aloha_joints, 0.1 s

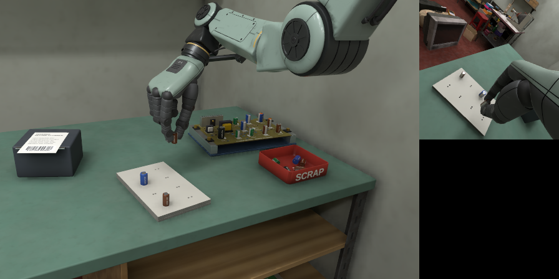R joints -5 25 70 38 -107 -103, 554 155 893, -2 4 -100, -43 90 4, 0, tips 19 44 149, 21 70 150, 8 53 78, -13 50 69. Torso joints 761. Camera -141 365 1177, 85 -36 -38, -37 -93 5
[-0.080, 0.438, 1.223, 0.670, -1.869, -1.798, 0.00, 0.019, 0.044, 0.149, 0.021, 0.070, 0.150, 0.008, 0.053, 0.078, -0.013, 0.050, 0.069, 0.761]

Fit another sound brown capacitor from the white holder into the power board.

[-0.007, 0.389, 1.307, 0.692, -1.784, -1.634, 0.00, 0.021, 0.057, 0.144, 0.023, 0.058, 0.146, 0.008, 0.054, 0.076, -0.013, 0.050, 0.068, 0.761]
